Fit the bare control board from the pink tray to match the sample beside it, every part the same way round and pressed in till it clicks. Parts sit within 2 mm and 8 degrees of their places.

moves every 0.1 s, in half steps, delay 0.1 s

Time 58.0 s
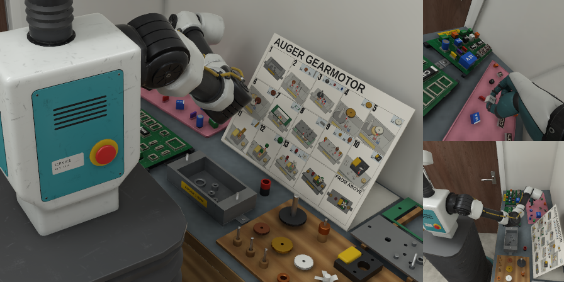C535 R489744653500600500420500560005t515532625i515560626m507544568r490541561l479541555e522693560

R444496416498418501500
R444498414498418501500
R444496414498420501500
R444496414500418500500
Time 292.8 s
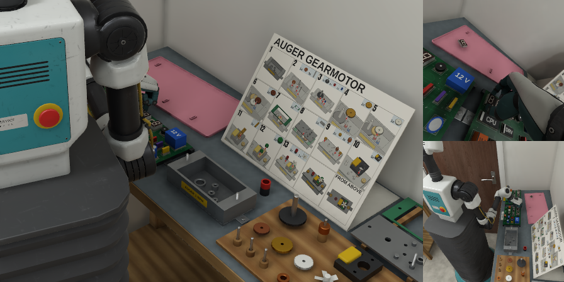C535 R472752634502600501576498565013t515527624i515567625m506544570r491540562l479540557e473722541

R499498498t500499500i500499500
Rt500498500i500502500
R500494500t500496500i500504500
R497484499
R496472497498500501500i500502500m500500501r500500501l500500501
R491468491494500505500m500500502r500500502
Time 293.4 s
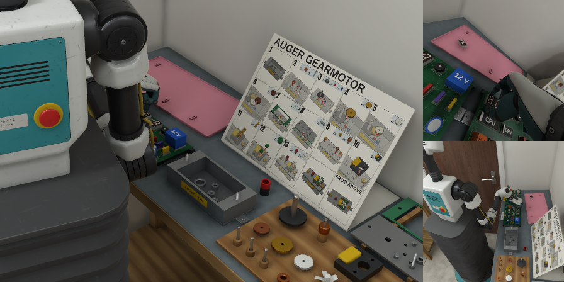C535 R472750634501600501576498565019t515523624i515570625m506544570r491540562l479540557e473722542

R485472487490500511500l500500502
R482486484488500517500i500501500m500500502r500500502
R483500484486500518500m500500502
R490510487m500500502r500500502l500499501
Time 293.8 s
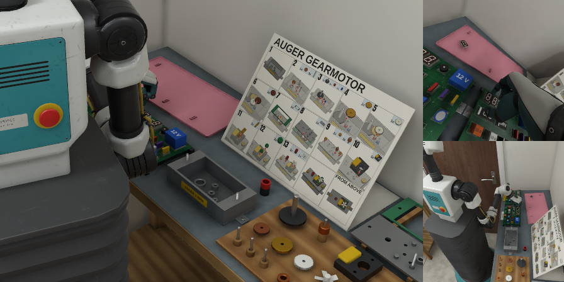C535 R469747631493600494576509564020t515523624i515571625m506544572r491540565l478540558e475722544

R495510494495500504500
R496514495
R496514497498500501500
R497522495
